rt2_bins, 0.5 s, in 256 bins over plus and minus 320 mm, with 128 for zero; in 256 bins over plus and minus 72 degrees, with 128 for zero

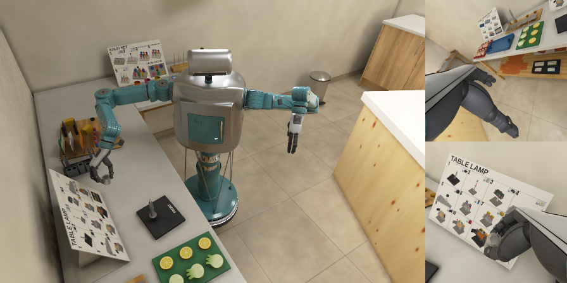R 569 -379 180, 29 31 -91, 74 -67 0, 26, tips 14 24 125, 21 64 126, 4 66 125. L 309 420 302, 0 0 -100, -100 0 0, 96, tips 15 12 123, 21 -106 124, 4 -106 125. Base. Camera 1310 196 1129, -75 -10 -66, -15 99 3

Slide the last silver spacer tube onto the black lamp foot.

0 144 182 141 128 128 129 225 128 128 128 128 128 128 128 128 128 128 128 128 128 128 128 0 128 128 128 128 128 128 128 128 128 128 128 128
